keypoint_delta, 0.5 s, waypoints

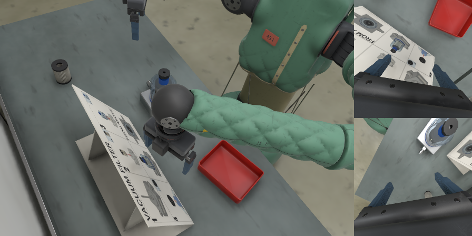R -67 644 800, -1 100 1, -9 1 -100, 110. L 36 689 357, 0 100 0, 80 0 -60, 110. Camera 897, 7 82 56, 100 -9 0

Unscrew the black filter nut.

R570510403580501462422498534 L500500500499501500499500500
